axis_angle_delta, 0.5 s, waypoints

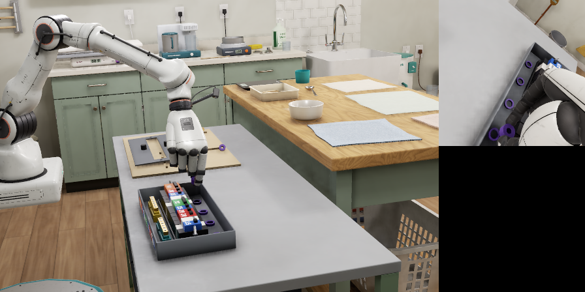R 586 -395 88, -1 23 -97, 3 -97 -23, 6, tips 22 48 176, 22 88 177, 10 64 89, -14 61 79, -31 60 72. Base. Camera 339 -1883 605, 20 94 -27, 97 -23 -5

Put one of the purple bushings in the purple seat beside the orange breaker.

position: 0.1 -0.1 -4.1; rotation: -0.89 -0.44 -0.06 1.0; gripper: 0.0; thumb: 0.2 1.3 -0.4; index: 0.2 -1.3 -0.4; middle: 0.0 0.0 0.0; ring: 0.0 0.0 0.0; little: 0.1 0.0 0.0
base: 0.0 0.0 0.0
